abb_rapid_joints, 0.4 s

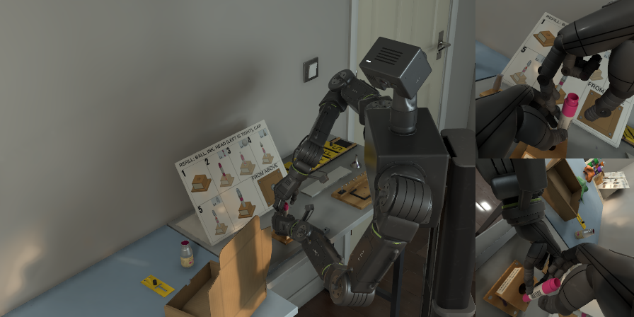R joints 86 79 -122 141 28 -54 34, 355 -264 127, 7 -35 -93, 74 64 -18, 34, tips 13 16 105, 20 63 105, 5 63 105, -9 33 55, -18 33 50. L joints 19 -1 -73 82 -24 -20 120, 361 -273 80, -10 -92 -37, -99 12 -2, 9, tips 13 -28 104, 20 -51 105, 5 -49 105, -8 -36 47, -18 -35 43. Torso joints 855. Base. Camera 313 1411 1245, 10 -87 -49, -100 -8 -6
T_ROB_R: MoveAbsJ [86.2,79.4,-122.3,140.6,28.4,-54.1,34.5], vmax, fine, tool0;
T_ROB_R: g_MoveTo 33.8;
T_ROB_R: Set_thumb [12.6,16.3,104.8];
T_ROB_R: Set_index [19.9,62.8,105.0];
T_ROB_R: Set_middle [5.2,62.7,105.2];
T_ROB_R: Set_ring [-8.6,33.4,55.2];
T_ROB_R: Set_little [-17.5,33.0,49.8];
T_ROB_L: MoveAbsJ [19.5,-0.8,-72.7,81.5,-23.7,-19.8,119.9], vmax, fine, tool0;
T_ROB_L: g_MoveTo 9.3;
T_ROB_L: Set_thumb [13.5,-27.8,104.3];
T_ROB_L: Set_index [20.2,-50.8,105.2];
T_ROB_L: Set_middle [5.2,-48.6,104.5];
T_ROB_L: Set_ring [-8.1,-36.1,47.2];
T_ROB_L: Set_little [-18.4,-34.7,42.9];
Set_torso [854.7];
Set_base [0.0,0.0,0.0];

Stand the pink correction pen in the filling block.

T_ROB_R: MoveAbsJ [86.4,79.6,-122.2,140.5,28.9,-54.0,34.0], vmax, fine, tool0;
T_ROB_R: g_MoveTo 20.2;
T_ROB_R: Set_thumb [12.6,24.4,104.8];
T_ROB_R: Set_index [19.9,56.9,105.0];
T_ROB_R: Set_middle [5.2,55.3,105.3];
T_ROB_R: Set_ring [-8.7,33.5,55.1];
T_ROB_R: Set_little [-17.2,33.0,49.1];
T_ROB_L: g_MoveTo 0.0;
T_ROB_L: Set_thumb [15.7,-37.2,101.7];
T_ROB_L: Set_index [18.4,-42.4,102.8];
T_ROB_L: Set_middle [5.2,-48.1,104.4];
T_ROB_L: Set_ring [-8.2,-35.4,46.9];
T_ROB_L: Set_little [-17.9,-33.9,43.5];
